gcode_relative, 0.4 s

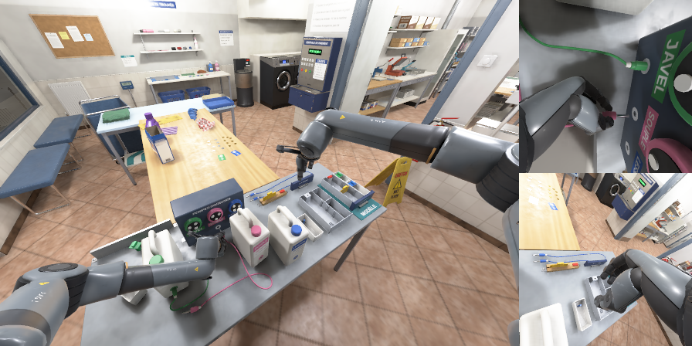R 656 -130 1268, 0 -1 -100, 97 -23 0, 34, tips 17 22 124, 26 72 124, 6 72 124, -13 40 67. L 568 200 936, 90 -16 -41, 38 -16 91, 2, tips 16 -33 124, 25 -59 125, 6 -45 63, -14 -43 57. Base. Camera 136 4 1687, 77 3 -63, 4 -100 0

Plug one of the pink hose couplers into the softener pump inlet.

T1 G91 G1 X0.0 Y0.0 Z0.0 A0.0 B0.0 C0.0 S33.9
T2 G91 G1 X4.4 Y3.5 Z-2.4 A-1.1 B1.0 C2.6 S0.0
